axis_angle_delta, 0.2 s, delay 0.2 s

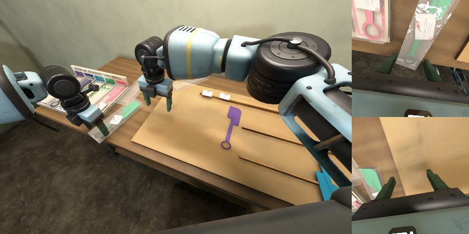R 607 5 72, 0 0 -100, -49 -87 0, 83. L 545 244 36, 0 0 -100, -53 -85 0, 70. Base. Head -8 49. Camera 218 -11 437, 65 -9 -75, -14 -99 0

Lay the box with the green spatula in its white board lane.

right position: 0.0 0.0 0.0
left position: 0.1 0.0 -0.3; rotation: 0.00 0.00 1.00 1.5; gripper: 7.8
base: 0.0 0.0 0.0
